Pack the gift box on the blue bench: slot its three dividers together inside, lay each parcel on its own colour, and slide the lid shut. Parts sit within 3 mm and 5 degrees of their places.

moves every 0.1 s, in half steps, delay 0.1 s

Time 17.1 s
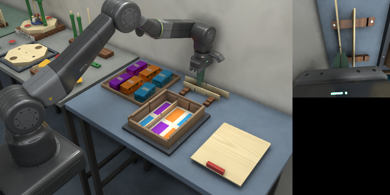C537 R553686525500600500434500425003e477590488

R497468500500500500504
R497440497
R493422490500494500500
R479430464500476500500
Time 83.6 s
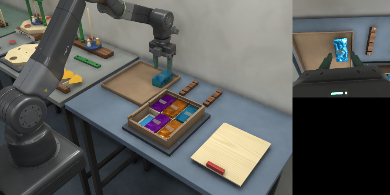C537 R513676538500600500579500439059e452566490

hold
hold
R499512499
R497526497500502500500
R497536497
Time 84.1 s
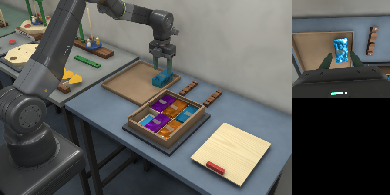C537 R513679538500600500579500438059e452567491

R499532499
R499518499
hold
hold
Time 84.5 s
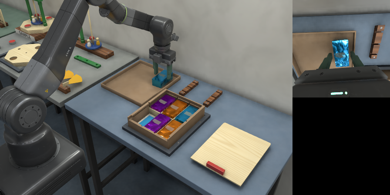C537 R513683538500600500579500438059e454569493

R497498500500500500497
hold
hold
hold
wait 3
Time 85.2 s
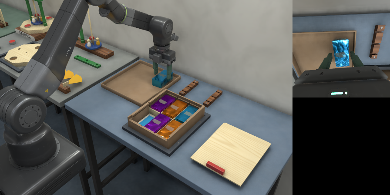C537 R513683538500600500579500438059e453569493

hold
R500498500500500500497
hold
R499498499500500500497
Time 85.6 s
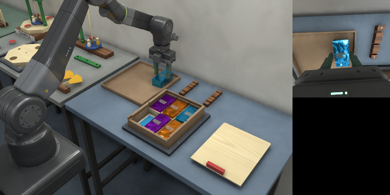C537 R513683538500600500579500438053e454570493

hold
R499498499500500500497
hold
hold
R499500499500500500497
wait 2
R499488499
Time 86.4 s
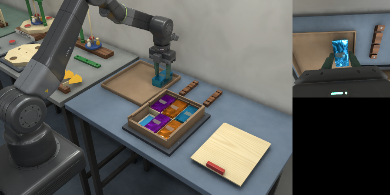C537 R513683538500600500579500438048e454570493

R499472499
R499444499
R497426491
R492426466501502501500
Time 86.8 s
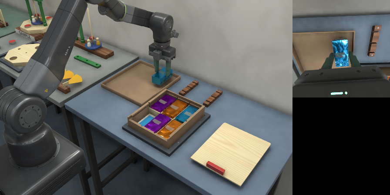C537 R513677538500600500579500438048e452567491

R484444435503502503500
R477468405504502504500
R472490388506502506500
R469500382504502507500
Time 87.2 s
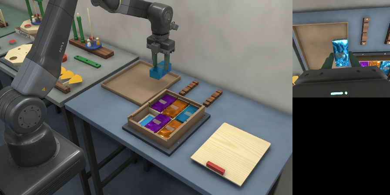C537 R509666523497600502578504437048e447553476

R469500382504502507500
R470500381504502507500
R470502381506502506500
R469502382504504507500
